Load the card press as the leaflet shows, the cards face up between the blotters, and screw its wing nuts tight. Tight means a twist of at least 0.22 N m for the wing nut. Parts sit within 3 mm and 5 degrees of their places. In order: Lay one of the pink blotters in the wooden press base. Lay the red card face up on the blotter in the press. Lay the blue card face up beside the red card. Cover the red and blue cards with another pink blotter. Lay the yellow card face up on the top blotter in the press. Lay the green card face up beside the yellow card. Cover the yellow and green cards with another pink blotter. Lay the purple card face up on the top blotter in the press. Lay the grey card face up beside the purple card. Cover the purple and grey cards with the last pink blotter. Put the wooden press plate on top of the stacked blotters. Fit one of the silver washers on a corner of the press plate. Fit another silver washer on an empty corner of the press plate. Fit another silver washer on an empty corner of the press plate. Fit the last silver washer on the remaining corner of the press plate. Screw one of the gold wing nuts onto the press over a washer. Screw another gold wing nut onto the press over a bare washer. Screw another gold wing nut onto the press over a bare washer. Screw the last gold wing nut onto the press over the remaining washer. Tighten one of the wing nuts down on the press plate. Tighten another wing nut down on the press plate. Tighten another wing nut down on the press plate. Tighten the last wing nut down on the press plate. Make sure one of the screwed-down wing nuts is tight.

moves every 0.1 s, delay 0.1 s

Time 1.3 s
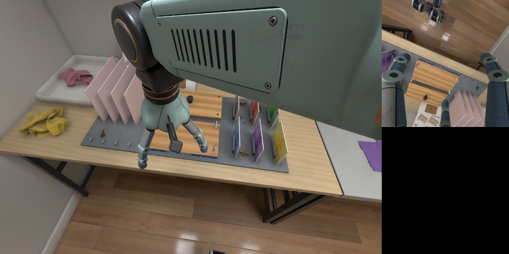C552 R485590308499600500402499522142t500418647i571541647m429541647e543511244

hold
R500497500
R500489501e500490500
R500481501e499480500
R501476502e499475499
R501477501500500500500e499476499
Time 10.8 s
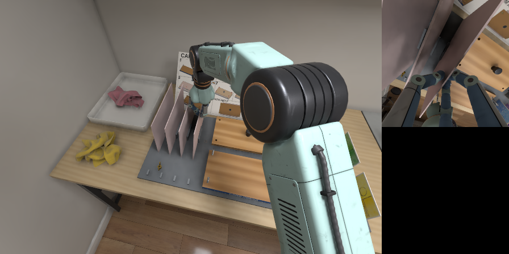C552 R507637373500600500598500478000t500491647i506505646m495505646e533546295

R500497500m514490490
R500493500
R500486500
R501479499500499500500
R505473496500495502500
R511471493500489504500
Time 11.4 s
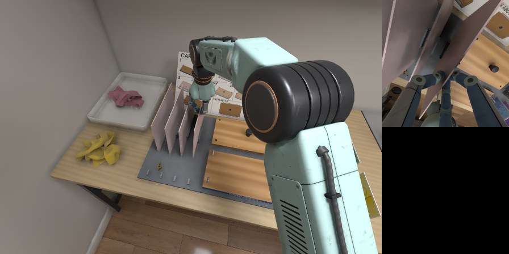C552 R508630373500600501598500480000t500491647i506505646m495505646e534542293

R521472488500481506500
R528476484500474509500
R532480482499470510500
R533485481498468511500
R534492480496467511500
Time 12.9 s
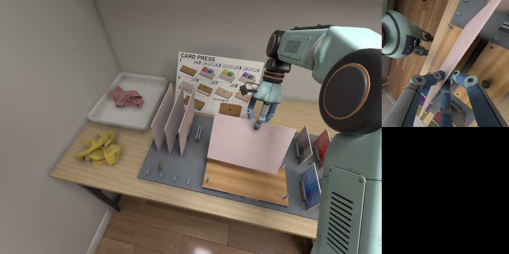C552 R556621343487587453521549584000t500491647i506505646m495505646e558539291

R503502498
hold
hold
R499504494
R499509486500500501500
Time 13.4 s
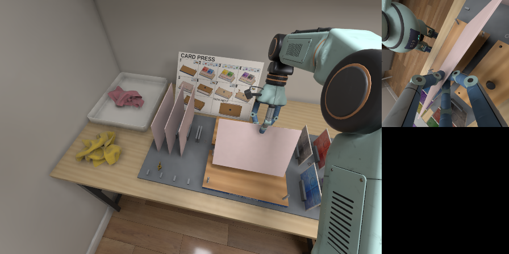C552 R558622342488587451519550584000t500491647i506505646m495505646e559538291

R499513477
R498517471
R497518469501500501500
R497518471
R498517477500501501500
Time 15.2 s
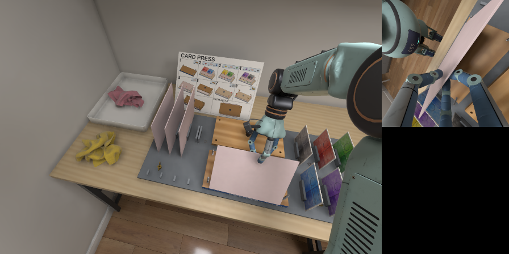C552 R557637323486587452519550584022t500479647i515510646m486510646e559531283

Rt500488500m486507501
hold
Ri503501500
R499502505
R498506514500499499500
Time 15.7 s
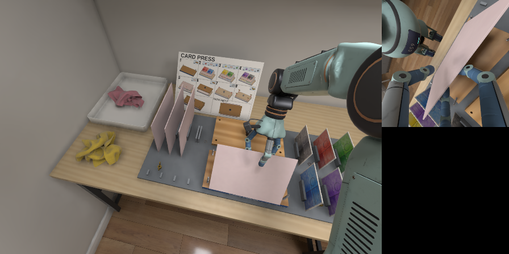C552 R557637324486587452519550584050t500467647i528517647m472517647e559532284

R498512523499499498500
R500518530
R503523531500499499500
R506528529
R506531525
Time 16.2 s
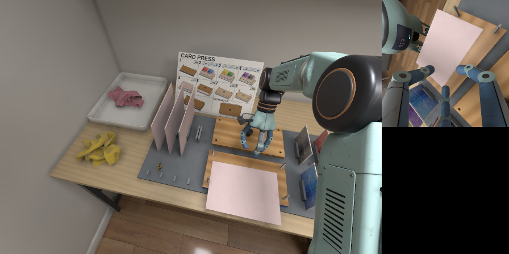C552 R557647338489586451519551584050t500467647i529517647m472517647e559546297

R506534523
R505535520
R504535515
R503531511
R502528508
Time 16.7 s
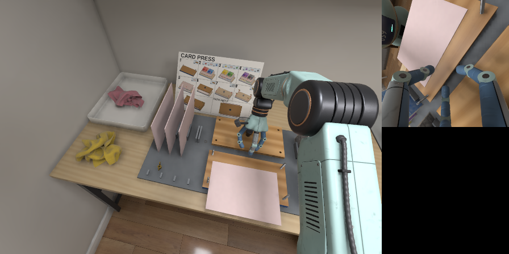C552 R560664348489586450519551584050t500467647i529517647m472517647e560561305

R501522505
R501518503
R501512502
hold
hold
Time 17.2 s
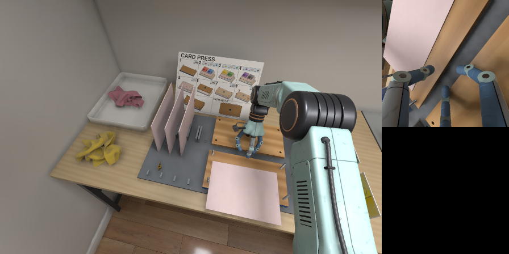C552 R560673350489586451519550584050t500467647i529516647m472516647e561570309

hold
R501500505505501499500
R502500509510501498500
R502500509510500498500
R501501507507500498500i500503500m499503500
R501502505505500499500i500503500
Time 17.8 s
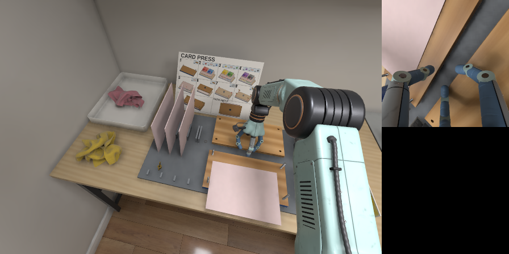C552 R561673353491592461520540589048t500467647i528515647m472515647e561565308

R500502502i500504500m499503500
R500502501m499504500
hold
Ri501505501m499505501
Ri501506501
Rm499506501
R500502499i501507501
R499502496m499507501
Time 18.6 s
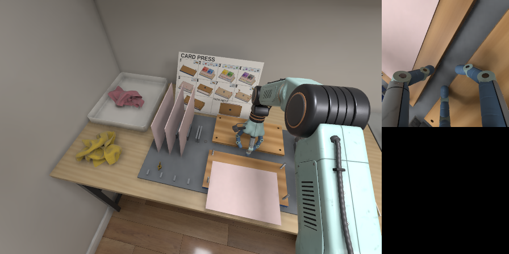C552 R561674354491593464521537591048t500467647i528514646m472514646e561564307

R499502493499500500500i501507501
R498502492i502506501
R498502492i502503501
R498502492m500499501
R498501492i500497500m500496500
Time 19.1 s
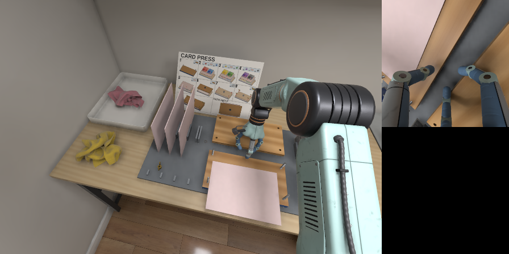C552 R560674350491593464521537590054t500467647i529521647m471521647e560562306

R499500494i499496500
Ri499496499
R500500499
hold
hold
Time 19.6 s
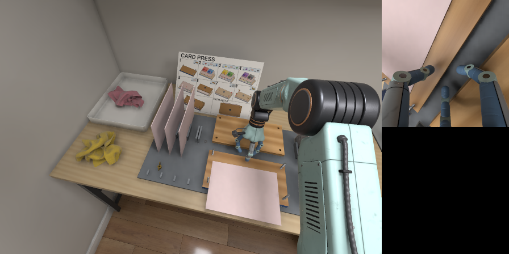C552 R560675348491593464521537590051t500467647i529517647m471517647e560560305

R499494498
R498489495499500499500
R496490485
R493494476
R490496468
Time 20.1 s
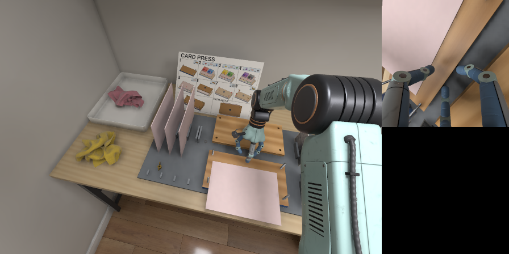C552 R558671342492593463521538590051t500467647i529517646m471517647e559554302

R489498465
R490500467
R492501471
R495502480
R497503487
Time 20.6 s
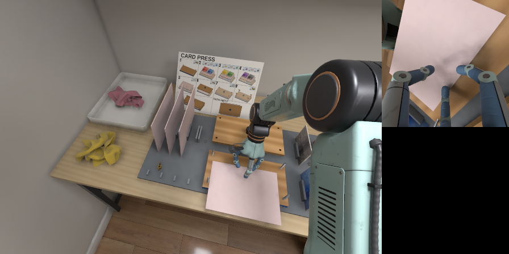C552 R553671326492593463521538590051t500467647i529517646m471517647e557544296

R498503494
hold
R500500500
Rm501500500
hold
R500501500
R500503500
R500504500
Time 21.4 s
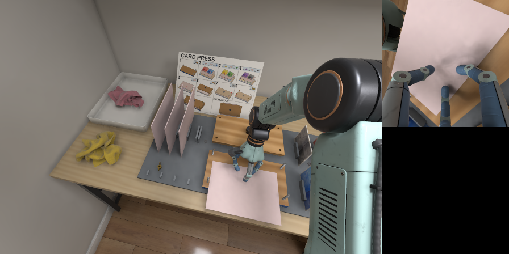C552 R553672324492593463521538590050t500467647i528516646m471516647e557544296

R500500500
R500499499
Ri500501501
hold
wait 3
R500501499501500501500
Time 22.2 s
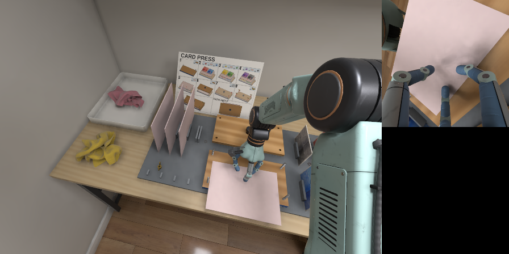C552 R553672324492593463521538590050t500467647i528516647m471517647e557544296

hold
R500501500500500501500
hold
R500501500
Ri501501500
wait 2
Rm499500500
R500501502
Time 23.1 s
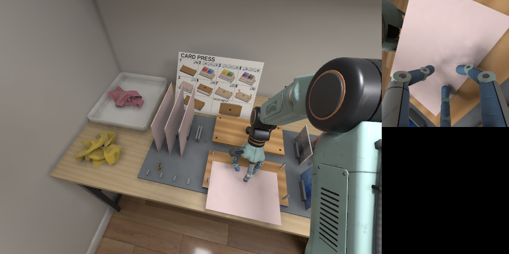C552 R553672324491593464520538590050t500467647i529516647m472516646e557544296

R501501505m499501500
R502501508
R503501510
R504501512
R504501514i501502500
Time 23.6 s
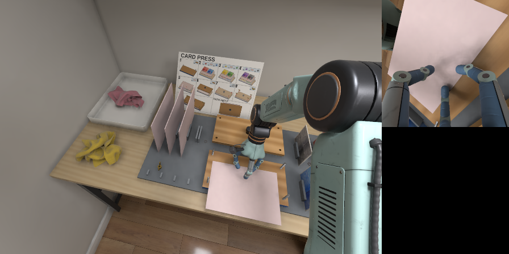C552 R554672329491593463520538590049t500467647i529515646m472515646e558546297

R505501515m499502501
R505501514i501503500
R504500513i499500500
R504501512i499499500m500499500
R503501510
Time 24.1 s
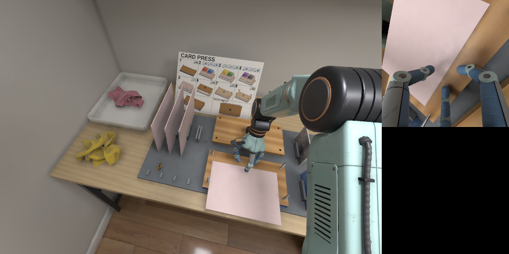C552 R557672336491593463520538590051t500467647i529517646m471517647e559551300

R503501508m501500500
R502501505
R501501503
Rm500501500
hold
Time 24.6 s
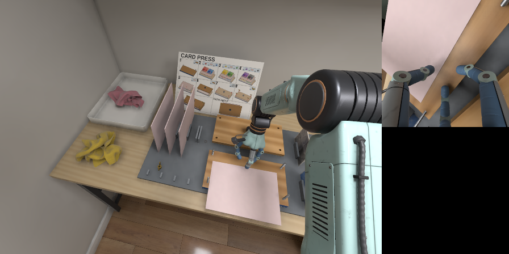C552 R557673338491593463521538590049t500467647i528516646m472515646e559552301

R500501500
hold
R500499500t500493500i507504500m492506500
R500495499500499500500i509505500m491507500
R499490497500495500500i507504500m492506500
R496482491500487500500i502502500m498501500
R492476485500478500500
R485476481500468500500i499500500
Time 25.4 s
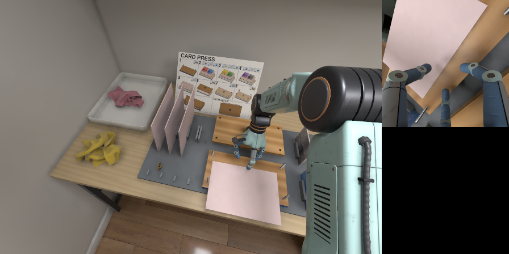C552 R556667336496593463508537592066t500460647i536521646m464521647e556546297

R478481479501460501500
R471489480501456502500
R467495482501456502500
R465497483502456502500
R464498483502456502500
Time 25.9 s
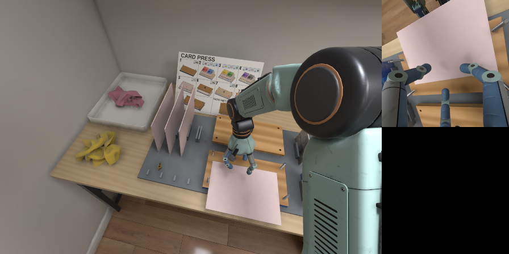C552 R543660325520594472440534572065t500460647i535521646m465521647e542534286

R464498483501456503500
R466498483500457503500
R466498483500456504500
R465499482500456504500
R465500483500456504500
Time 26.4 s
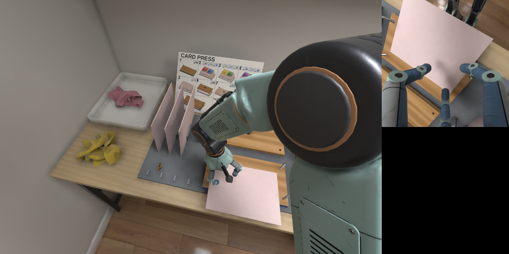C552 R524659316529596496404529503065t500460647i535521646m465521647e531527275

R466502484500456504500
R466504483499456504500
R466506483498457504500
R466510483498457503500
R465513482498459503500
